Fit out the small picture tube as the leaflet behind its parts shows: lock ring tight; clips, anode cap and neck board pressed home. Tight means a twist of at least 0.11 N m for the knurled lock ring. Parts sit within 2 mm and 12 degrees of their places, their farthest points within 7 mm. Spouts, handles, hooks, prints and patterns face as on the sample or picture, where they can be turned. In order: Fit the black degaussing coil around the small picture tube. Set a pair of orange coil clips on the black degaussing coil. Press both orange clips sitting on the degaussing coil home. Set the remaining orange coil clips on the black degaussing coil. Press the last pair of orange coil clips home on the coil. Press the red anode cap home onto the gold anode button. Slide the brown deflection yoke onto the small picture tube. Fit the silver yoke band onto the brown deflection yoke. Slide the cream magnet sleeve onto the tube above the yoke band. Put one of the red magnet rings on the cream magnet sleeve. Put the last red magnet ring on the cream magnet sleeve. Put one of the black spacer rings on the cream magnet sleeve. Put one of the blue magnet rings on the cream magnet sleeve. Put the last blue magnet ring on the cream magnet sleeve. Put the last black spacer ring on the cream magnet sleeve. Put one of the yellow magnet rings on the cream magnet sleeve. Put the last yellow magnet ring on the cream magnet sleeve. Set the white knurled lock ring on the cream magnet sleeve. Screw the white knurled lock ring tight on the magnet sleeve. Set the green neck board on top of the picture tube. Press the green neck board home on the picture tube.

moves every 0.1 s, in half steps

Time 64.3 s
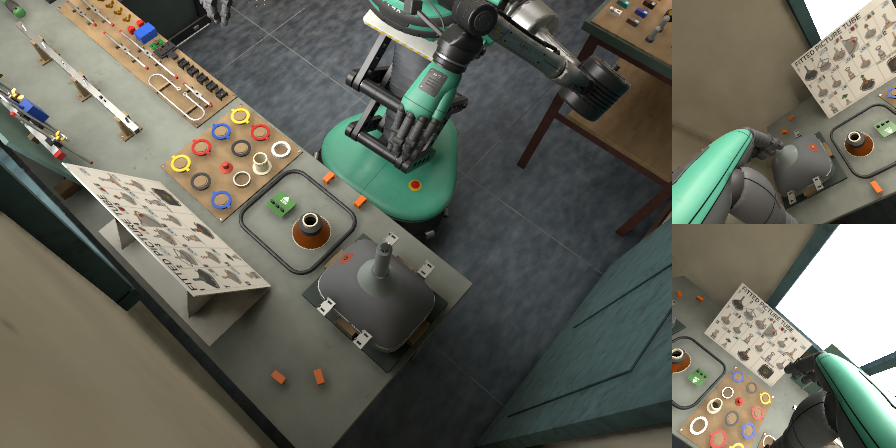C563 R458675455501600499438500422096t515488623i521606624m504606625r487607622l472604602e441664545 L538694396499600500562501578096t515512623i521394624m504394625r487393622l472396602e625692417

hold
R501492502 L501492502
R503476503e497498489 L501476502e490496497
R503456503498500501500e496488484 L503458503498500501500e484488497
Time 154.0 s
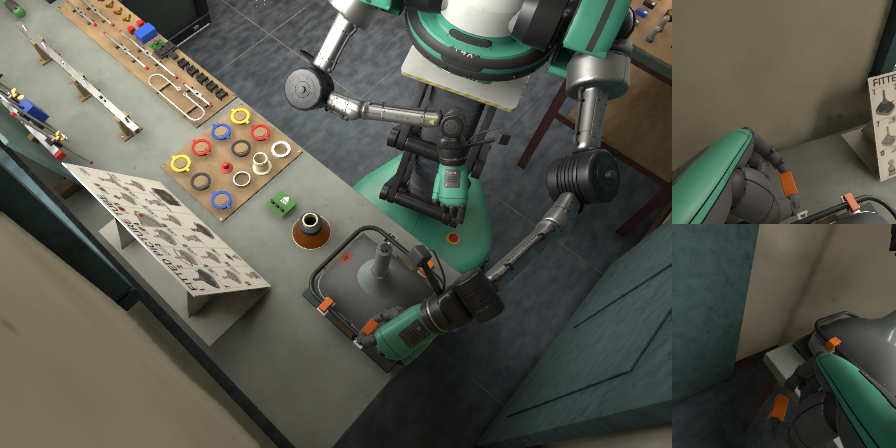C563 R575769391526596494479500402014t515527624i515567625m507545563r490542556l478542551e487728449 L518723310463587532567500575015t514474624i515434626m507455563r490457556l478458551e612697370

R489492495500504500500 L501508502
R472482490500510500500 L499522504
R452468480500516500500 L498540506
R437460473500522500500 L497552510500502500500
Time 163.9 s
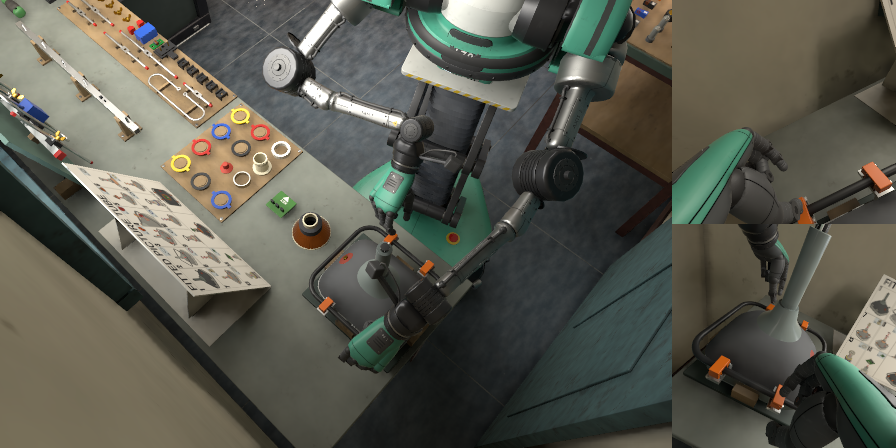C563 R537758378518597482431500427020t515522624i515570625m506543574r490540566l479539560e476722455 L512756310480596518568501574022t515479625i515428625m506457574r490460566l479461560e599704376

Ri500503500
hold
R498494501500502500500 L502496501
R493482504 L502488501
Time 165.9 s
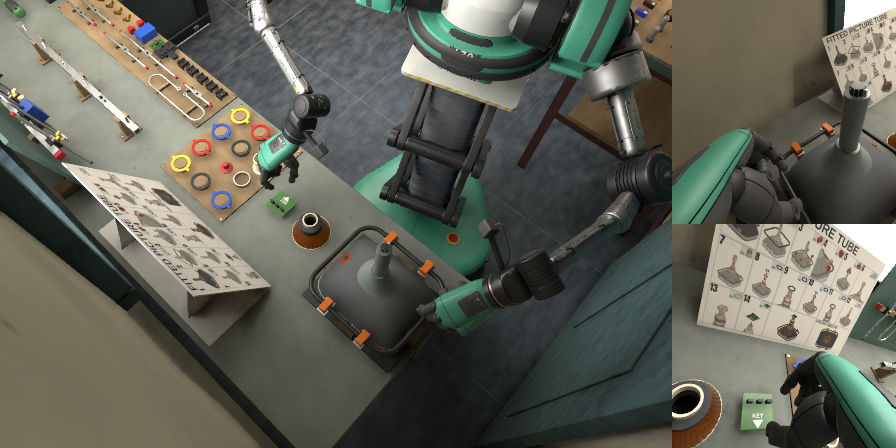C563 R467765411506599491405503467021t515522624i515572625m506543574r490540566l479539560e456695500 L550732325478592532582500558022t515479625i515428625m506457574r490460566l479461560e645706375

R406526552505520504500 L560470524507510504500
R409526555505520504500 L560470524508512502500
R412528560507520504500 L556472522506512502500
R412528560507522504500 L551474519505510504500
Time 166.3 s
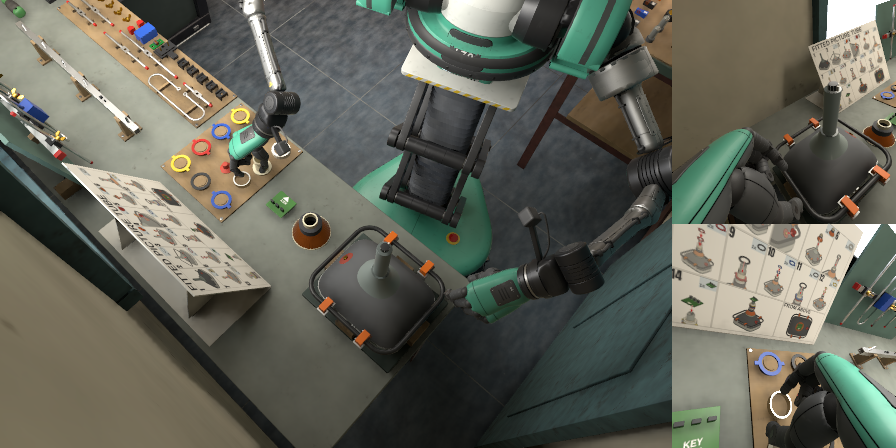C563 R450770421503600494402502480021t515522624i515572625m506543574r490540566l479539560e456688507 L561726330478590537585499552022t515479625i515428625m506457574r490460566l479461560e655704377

R419526556507520504500 L543478517505508504500
R429522550506518502500 L535482514505508504500
R445518538504514501500 L528488510504506501500
R463512527503510503500 L519492507504504501500
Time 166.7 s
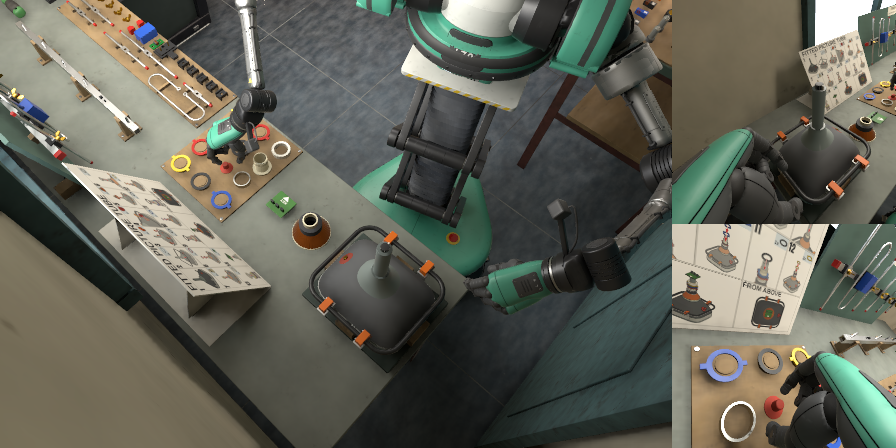C563 R434775432501600499400501493021t515522624i515572625m506543574r490540566l479539560e457685510 L569722334478589541588500547022t515479625i515428625m506457574r490460566l479461560e660703380

R479506517 L512496503
R491502508502502501500
L502500501500502500500
hold
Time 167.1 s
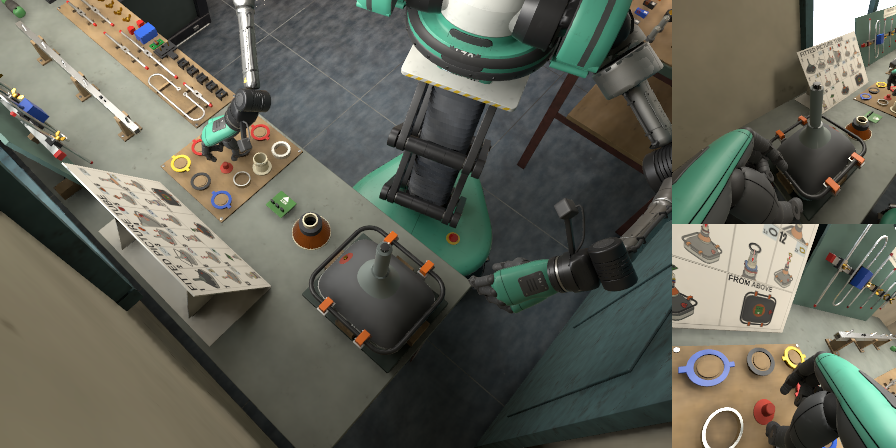C563 R430777435500600500400500496021t515522624i515572625m506543574r490540566l479539560e457685510 L571721334479588542589500546022t515479625i515428625m506457574r490460566l479461560e661703380

hold
R499514498t500504500i499497500
R497528497
R498534499i500496500
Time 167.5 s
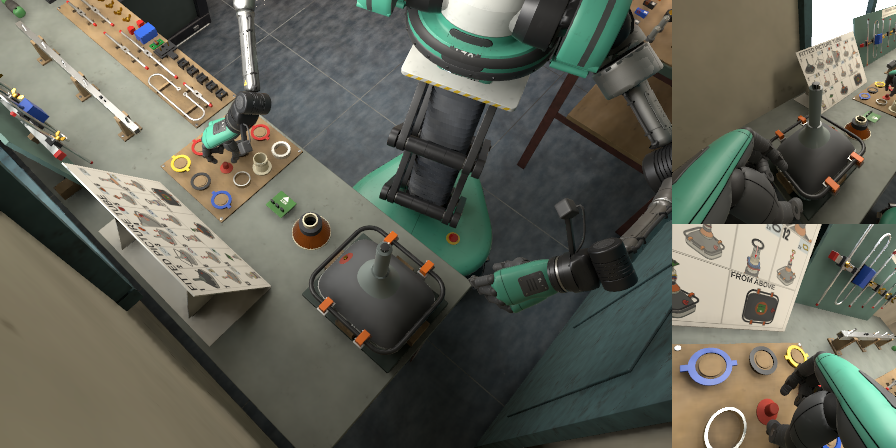C563 R430779435500600500400500496018t515524624i515571625m506543574r490540566l479539560e457687509 L571721334479588542589500545022t515479625i515428625m506457574r490460566l479461560e661703380

R500528500t501505499i501495499l500500499
R500516500499500502500t502520495i503480495m500500498r500500498l500501498
R502506501t500503500i500497500m500501500r499500500l501500500
Rt501513496i502487496m500500498r500500498l501500499
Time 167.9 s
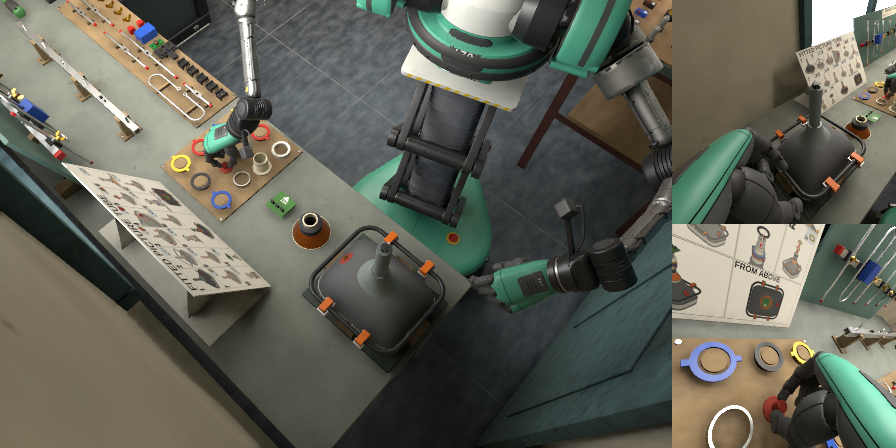C563 R430783435500600500400500496002t516534622i516560623m506543573r490540565l478539559e457689508 L571721334479588542589500545022t515479625i515428625m506457574r490460566l479461560e661703380

Rt499490502i499509502m500500501r500500501l500500501
Rt499488502i498510502m500500501
Rt499486502i498512502l500500501
Rt500501501i499500501
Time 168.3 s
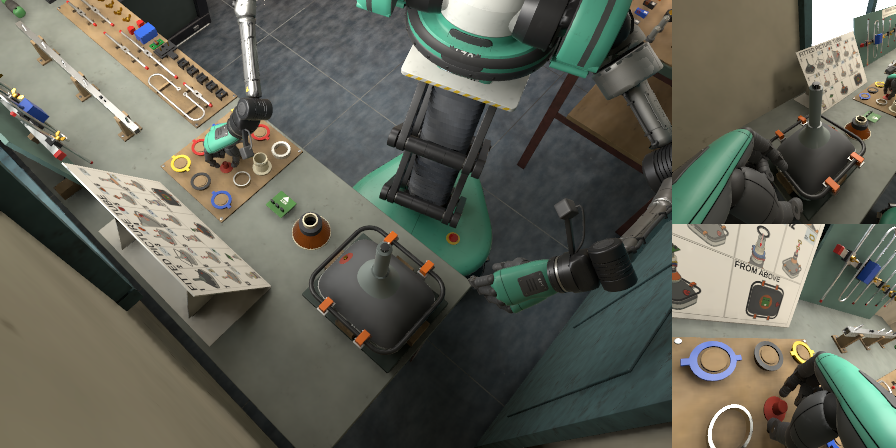C563 R430783435500600500400500496018t515524624i515570626m506543574r490540566l478539559e457689508 L571721334479588542589500545022t515479625i515428625m506457574r490460566l479461560e661703380

Rt500508500i500495500
Ri500493500
Rt500507500i501493500
Rt500505500i501493500
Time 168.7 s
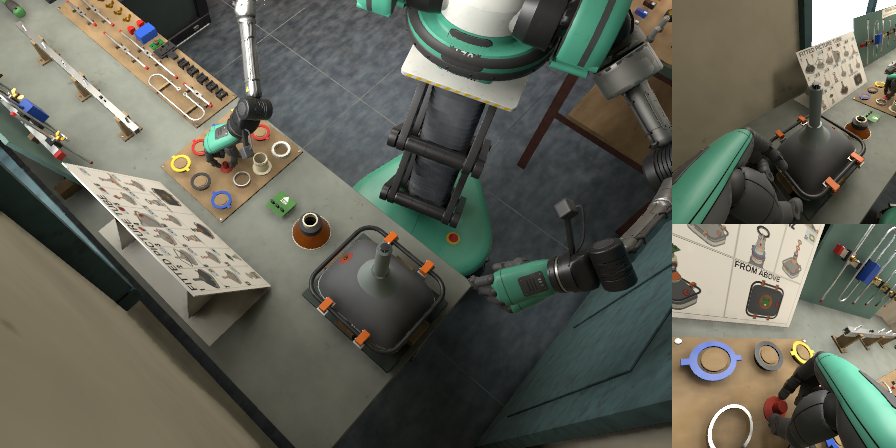C563 R430783435500600500400500496008t515531625i515564626m506543574r490540566l479539560e457689508 L571721334479588542589500545022t515479625i515428625m506457574r490460566l479461560e661703380

Rt500505500i501493500
Rt500505500i500493500
Rt500504498i500495498
R500500500t501509497i501491497m500500498r500500498l500500498
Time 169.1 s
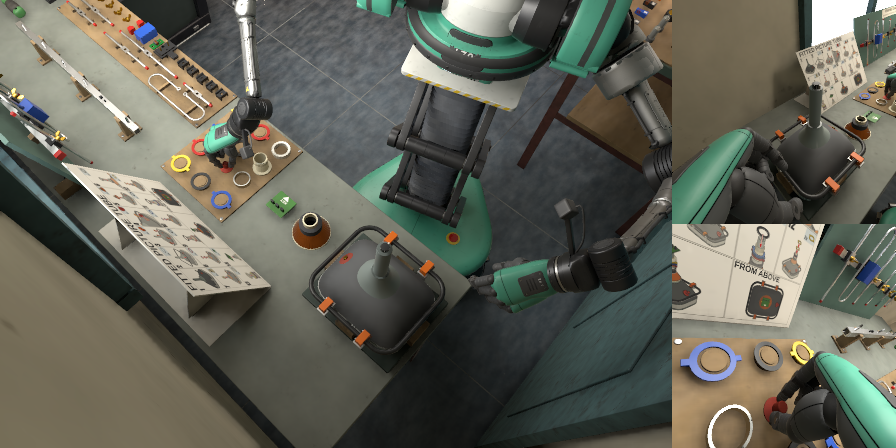C563 R430783435499600500400499496003t515534625i515560627m506543574r490540566l479539560e457689508 L571721334479588542589500545022t515479625i515428625m506457574r490460566l479461560e661703380

Rt501514495i502487495m500500497r500500497l501500497
R500498500i502487495m500500497
R502484499t501515495i502486495m500500497r500500497l501501497
R506468493498498499500t502515495m500500497r500500497
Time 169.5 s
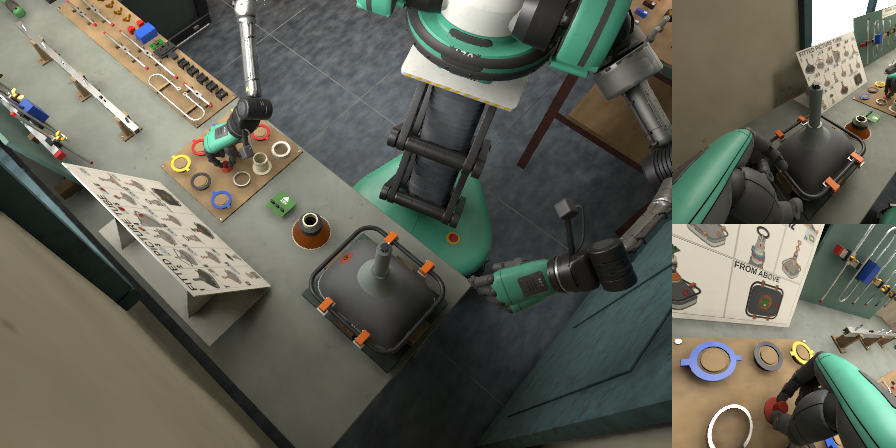C563 R430782435500600500400500496002t515534624i516559626m506544571r490540563l479539556e457689508 L571721334479588542589500545022t515479625i515428625m506457574r490460566l479461560e661703380

R523456478491492495500m500500497l500500498
R542450462485486494500i503486495m500500497r500500497l500500498
R559442448482482491500t502515495i503485495m500500497l500500498
R567440442478480489500m500500497r500501497l500501498
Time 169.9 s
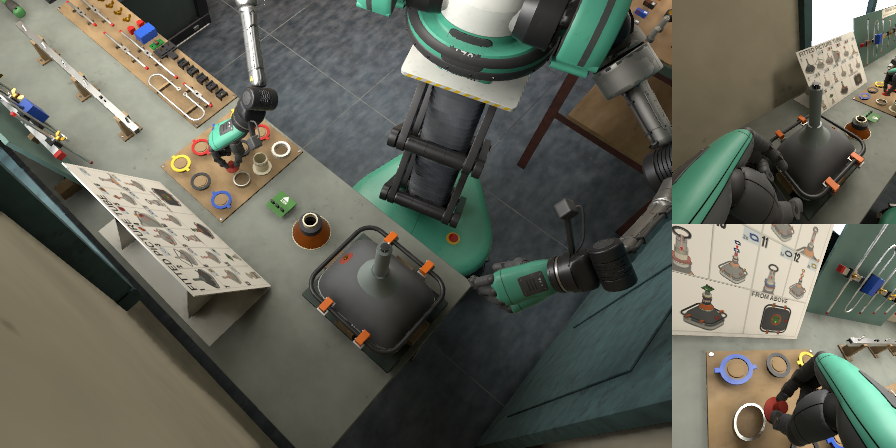C563 R438772428504600491401503488001t515535624i517559626m506544567r490540559l479540554e457684511 L571721334479588542589500545022t515479625i515428625m506457574r490460566l479461560e661703380

R575446436476478489500m500500497l500501498
R576456432476478489500
R579464429476476489500m500501498r500501499l500501499
R579470427476476489500
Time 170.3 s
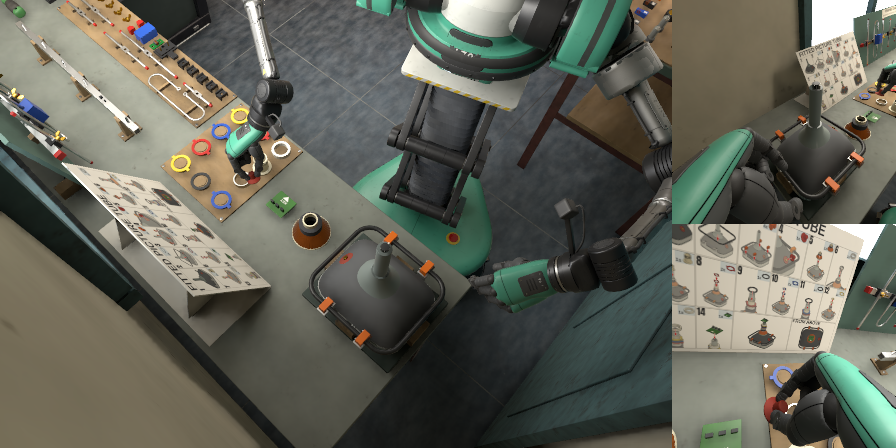C563 R453763413514596476404507472002t515535624i517559626m506544564r490541557l478541552e457683510 L571721334479588542589500545022t515479625i515428625m506457574r490460566l479461560e661703380

R579476427475478486500
R579480427475478486500m500500499r499501499
R580484425474476488500e497536468
R580488425474476488500e497536460
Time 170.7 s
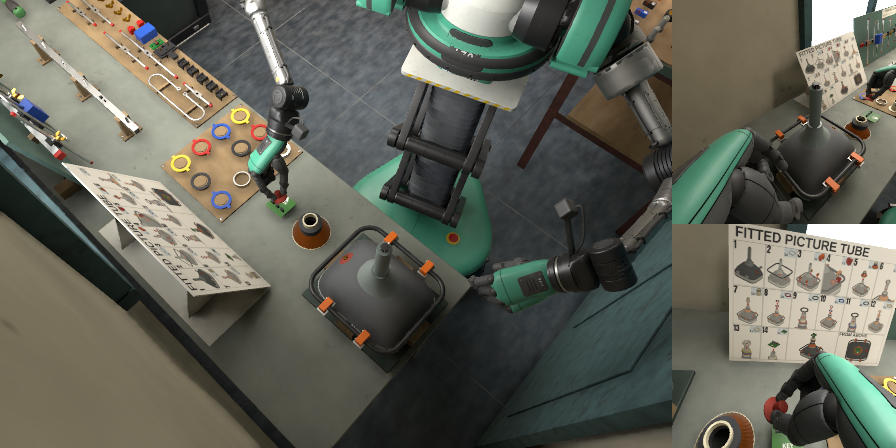C563 R470759397527589463411508455002t515535624i517559626m506545563r490542556l478542551e456690505 L571721334479588542589500545022t515479625i515428625m506457574r490460566l479461560e661703380

R579490423474476488500e500544458
R579494423474476488500e504552457 Le504494499
R579500423472476488500e509556455
R576502424472476488500
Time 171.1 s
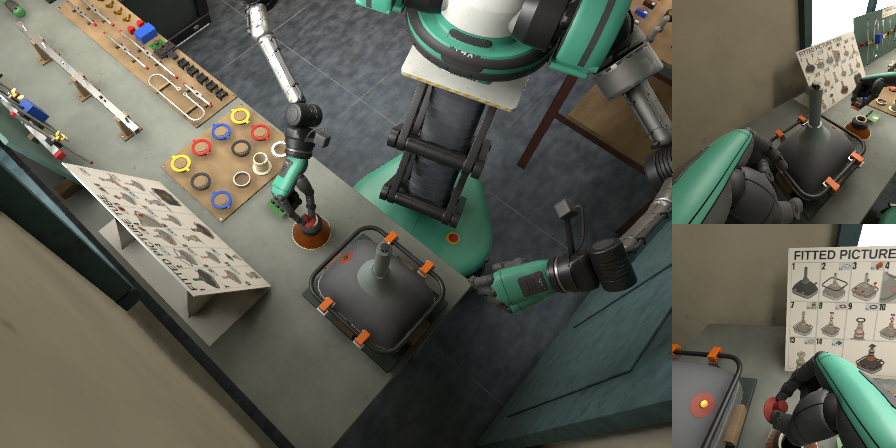C563 R487757380541579454421505439002t515535624i517559626m506545563r490542556l478542551e457700496 L571721334479588542589500545022t515479625i515428625m506457574r490460566l479461560e661702380

R570504431476478489500t503515495
R559504440480482490500
R541504458485486494500
R525502472489492495500
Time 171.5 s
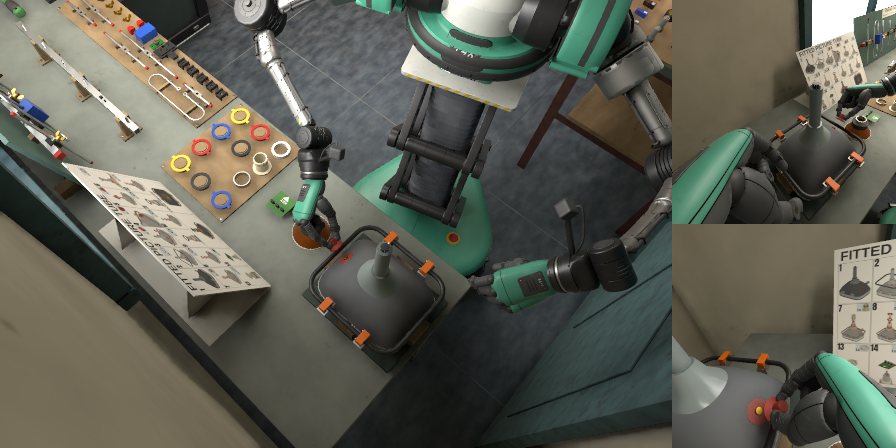C563 R500757368553569450430501428002t515535624i517559626m506545563r490542556l478542551e460710487 L571721334479588542589500545022t515479625i515428625m506457574r490460566l479461560e661702380

R512500487
hold
R499500502500500500500
hold
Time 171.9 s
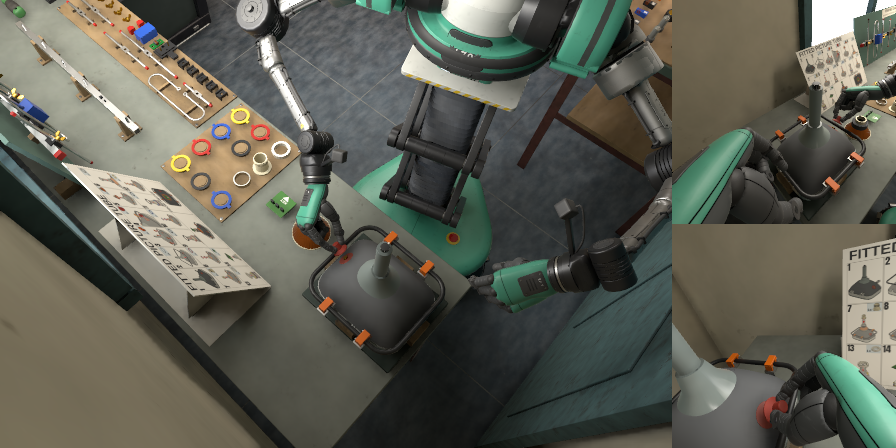C563 R502757366554567449431500427002t515535624i517559626m506545563r490542556l478542551e460711486 L571721334479588542589500545022t515479625i515428625m506457574r490460566l479461560e661702380

R500502500
R506508495499502502500
R510514493499504504500
R513516491
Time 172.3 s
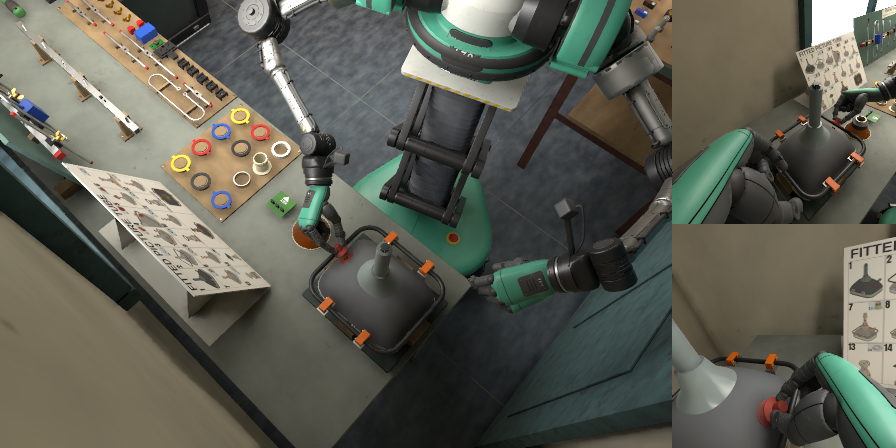C563 R502759365553567448431499428002t515535624i517559626m506545563r490542556l478542551e461713485 L571721334479588542589500545022t515479625i515428625m506457574r490460566l479461560e661702380

R511512491
R506508493
R503504497
hold
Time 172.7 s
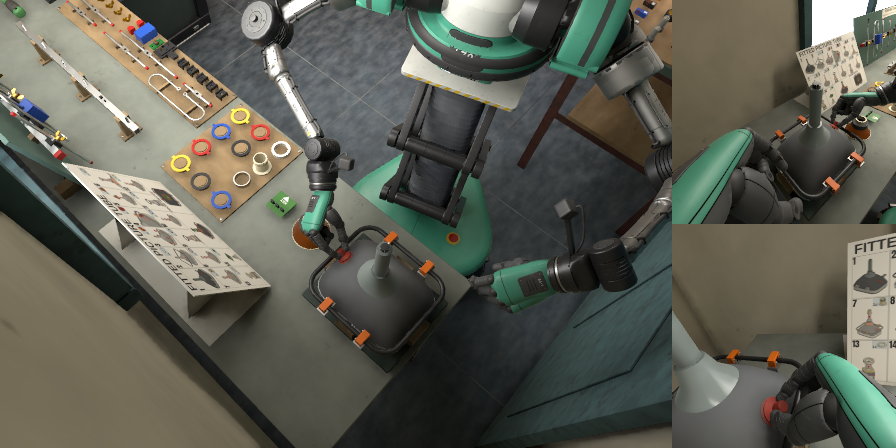C563 R504761363552567448430498428002t516535624i517559626m506545563r490542556l478542551e463716484 L571721334479588542589500545022t515479625i515428625m506457574r490460566l479461560e661702380

R502500501500502500500
hold
R502502501t503515495i501485494
hold
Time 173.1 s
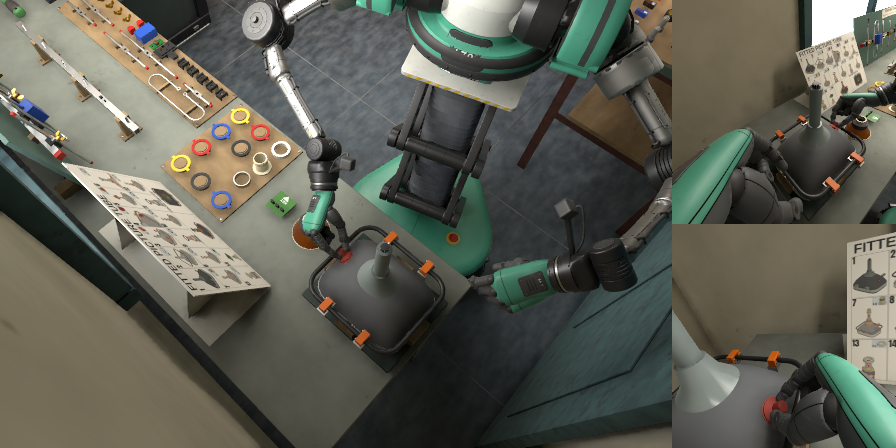C563 R504761363552567447430498429002t516535624i517559626m506545563r490542556l478542551e463716484 L571721334479588542589500545022t515479625i515428625m506457574r490460566l479461560e661702380

hold
R500500500
R501500498
hold
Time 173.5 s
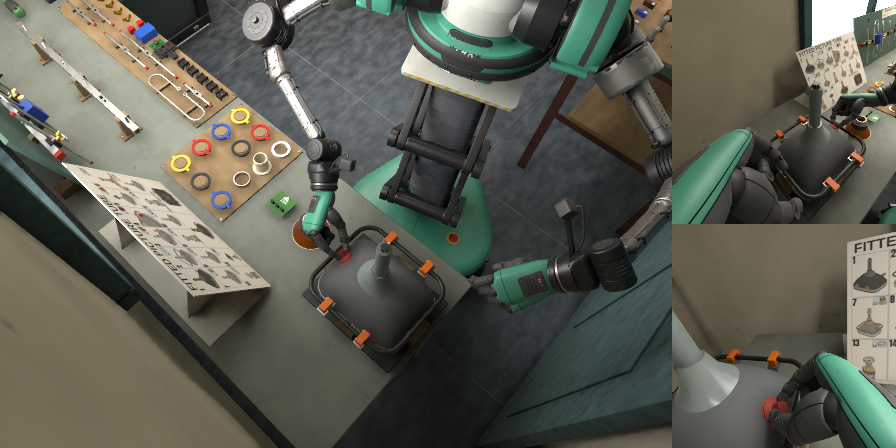C563 R504761363552567447430498429002t517535624i516559626m506545563r490542556l478542551e463716483 L571721334479588542589500545022t515479625i515428625m506457574r490460566l479461560e661702380

hold
Rt501519494i503482493m500500501
R502502501t503530487i506471486r500500501
R504504499t504537481i508464480
R507508496i508463479r500501500
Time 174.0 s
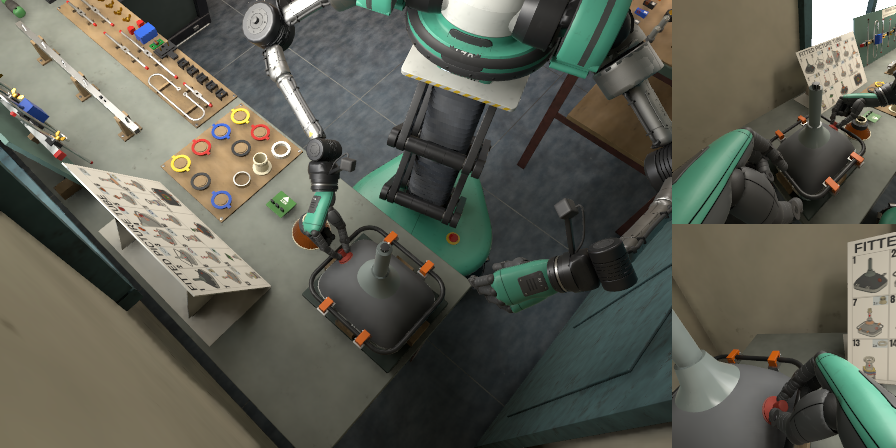C563 R505761363552567447430498429000t517536624i516559625m506545563r490542557l478542551e463717483 L571721334479588542589500545022t515479625i515428625m506457574r490460566l479461560e661702380

R510512493t503536481
R513516491m500500499r500501499
R515518490i508463478
R516522488e506510485
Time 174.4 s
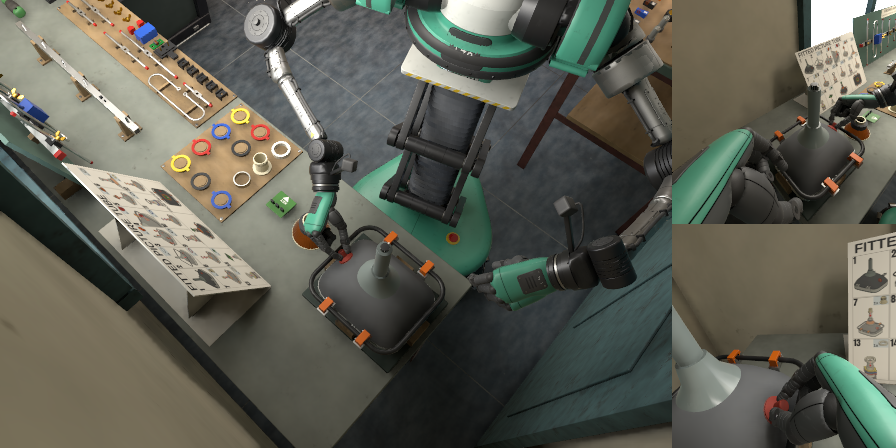C563 R505762363551567446429497429000t518537624i516559625m507545563r490543556l478542551e464718483 L571721335479588542589500545022t515479625i515428625m506457574r490460566l479461560e661702380

R517522486
R517524486
hold
R518522489
R513518491
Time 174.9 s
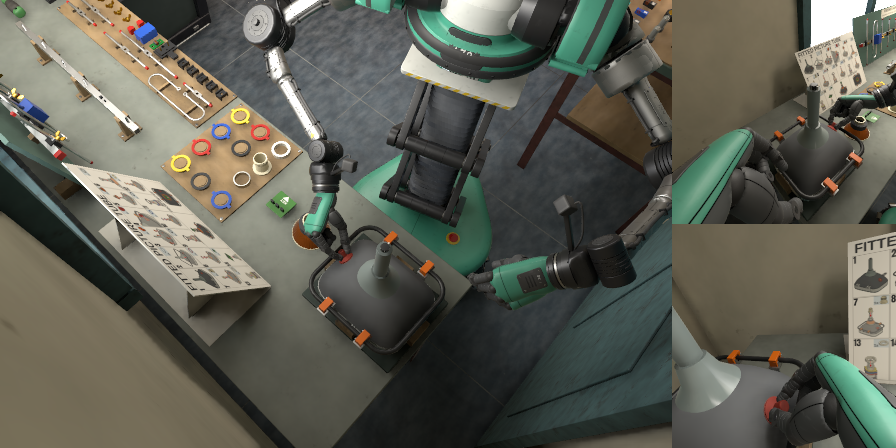C563 R505762363551567446429497429000t518536624i516558625m507545562r490543556l478542551e464717482 L571721335479588542589500545022t515479625i515428625m506457574r490460566l479461560e661702380

R509512496
R506506500
R504502501
R504502501
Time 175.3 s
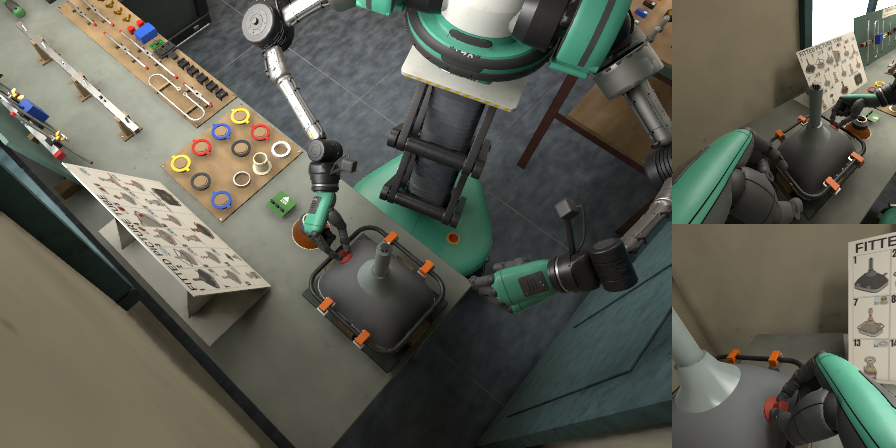C563 R505761363551567447429498429000t518536624i516558625m507545562r490543556l478542551e463716483 L572721334479588542589500546022t515479625i515428625m506457574r490460566l479461560e662702380

R504502501
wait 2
Rt501520492i504480492
Rt499500500i500499500
Rt500499500i499501500
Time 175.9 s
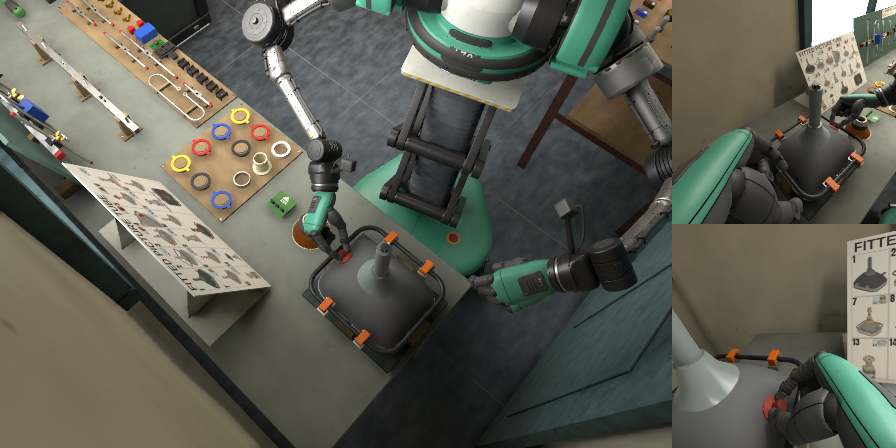C563 R505762363552567447429498429002t519535624i518560626m507545562r490543556l478542551e463716483 L571721334479588542589500545022t515479625i515428625m506457574r490460566l479461560e661702380

Rt499498500i497501499
Rt500498500i499501499
Rt500497500i499501500
Rt499491500i499508500m500499504r500498503l500499501
